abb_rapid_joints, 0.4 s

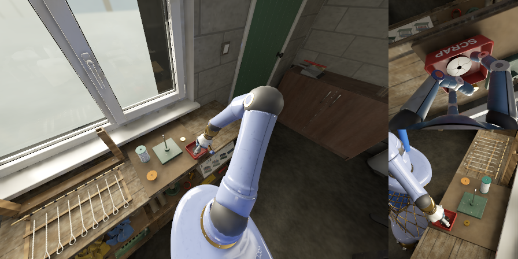R joints 45 37 31 120 -2 25 -81, 463 -66 30, 13 26 -96, 44 85 29, 63, tips 0 28 102, 39 23 148, -39 20 148. Torso joints 519. Base. Camera 15 125 743, 64 -22 -73, -32 -95 0
MoveAbsJ [45.3,36.9,30.5,120.2,-1.8,24.8,-81.4], vmax, fine, tool0;
g_MoveTo 62.5;
Set_thumb [0.0,28.4,101.7];
Set_index [39.2,22.8,147.9];
Set_middle [-39.0,20.2,147.8];
Set_torso [519.2];
Set_base [0.0,0.0,0.0];

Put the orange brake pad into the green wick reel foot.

g_MoveTo 68.3;
Set_thumb [0.0,28.5,102.4];
Set_index [42.5,24.4,146.8];
Set_middle [-42.5,24.5,146.8];
